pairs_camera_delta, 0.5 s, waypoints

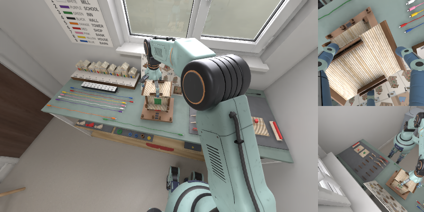R -38 -126 681, -6 53 85, -39 -79 47, 131, tips 0 -78 147, 55 32 149, -68 39 146. Base. Camera 1478, 0 -54 -84

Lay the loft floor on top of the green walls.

position x=+10 y=+2 z=+9 rotation rx=+0.5 ry=-5.0 rz=+3.2 grip=-15 thumb thumb_x=+1 thumb_y=+6 thumb_z=+2 index index_x=+0 index_y=+0 index_z=+0 middle middle_x=+6 middle_y=-8 middle_z=+2 | base forward=+0 left=+0 turn_left=+0.0
